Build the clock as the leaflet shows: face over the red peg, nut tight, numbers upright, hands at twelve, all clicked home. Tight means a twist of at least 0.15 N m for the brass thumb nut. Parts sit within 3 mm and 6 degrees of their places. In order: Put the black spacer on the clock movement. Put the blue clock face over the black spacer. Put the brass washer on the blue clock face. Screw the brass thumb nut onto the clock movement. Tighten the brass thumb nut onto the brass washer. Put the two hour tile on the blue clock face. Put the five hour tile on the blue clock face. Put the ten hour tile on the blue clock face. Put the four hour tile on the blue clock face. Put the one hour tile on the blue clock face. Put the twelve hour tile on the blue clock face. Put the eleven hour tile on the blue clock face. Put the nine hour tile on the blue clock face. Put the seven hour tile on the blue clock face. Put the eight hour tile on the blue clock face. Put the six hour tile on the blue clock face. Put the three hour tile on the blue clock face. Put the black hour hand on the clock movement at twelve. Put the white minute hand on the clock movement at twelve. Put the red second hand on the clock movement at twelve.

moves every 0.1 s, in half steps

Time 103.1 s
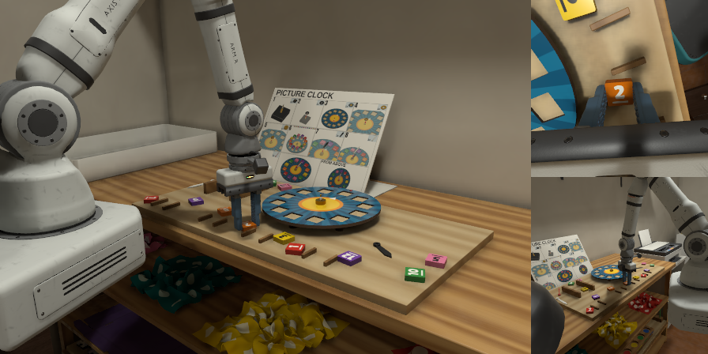C516 R487597489500600500414500448031e463450469

R504450500500496500500
R531436506500474500500
R565440515500448500500
R597462522500424500500
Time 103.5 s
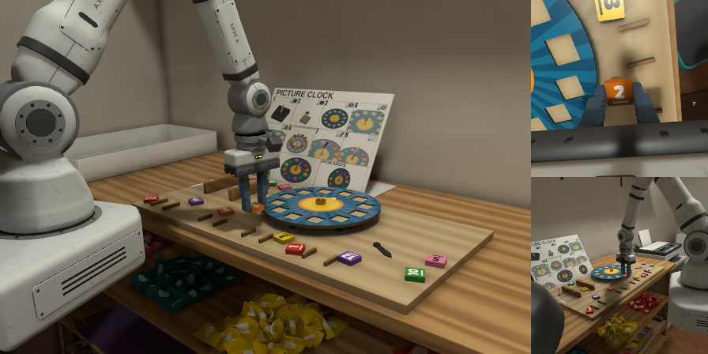C516 R492587490500600500422500438031e459444462

R615486526500408500500
R623498529499400498500
R625500528499398498500
R622500527499400498500
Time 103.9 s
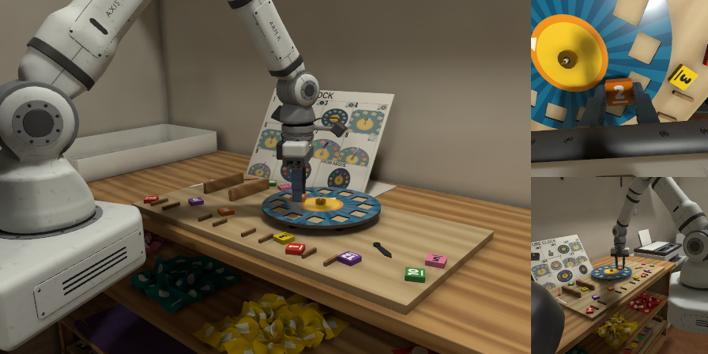C516 R519583496499600500487500401031e470452463

R622500527499400498500
R615500526501406497500
R605500525501414497500
R586502519499428498500
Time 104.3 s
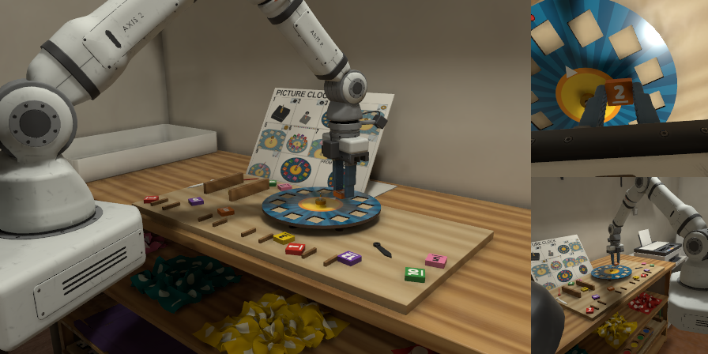C516 R543584501500600500552500415031e482464466

R568508515499444498500
R542516509502466499500
R519518506502484499500
R505512502
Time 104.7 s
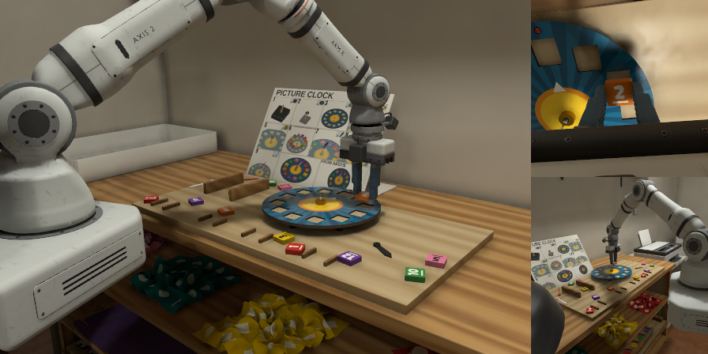C516 R553587504500600500574501433031e488472467

R500504500499498498500
hold
hold
R499506503
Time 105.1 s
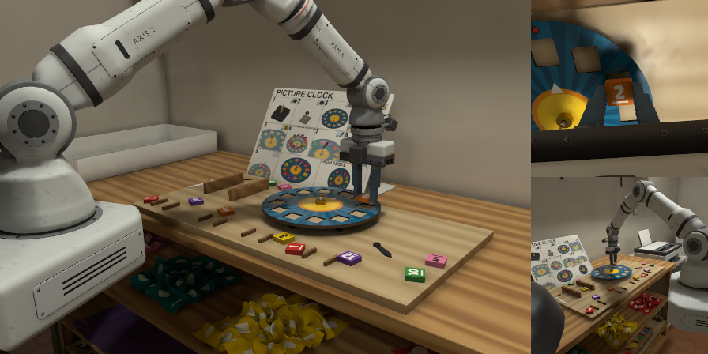C516 R553587504500600500575500433031e488472467

R499514503
R501518502
R500516500
R500514500
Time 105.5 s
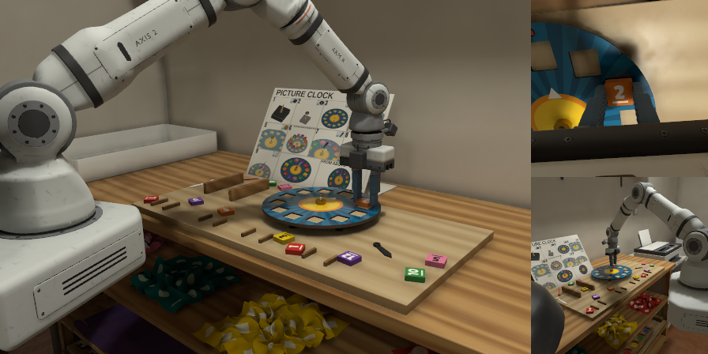C516 R553590504500600500575500433031e489474468

R500512500
R500512500
R499516498
hold
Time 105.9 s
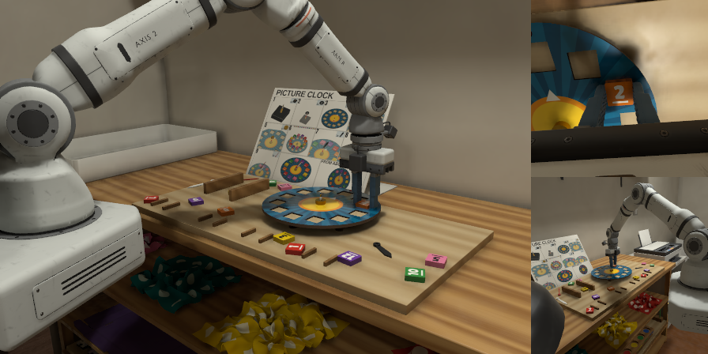C516 R553592504501600500575500433031e489475468

R499516498
hold
hold
R499520498
R499524498
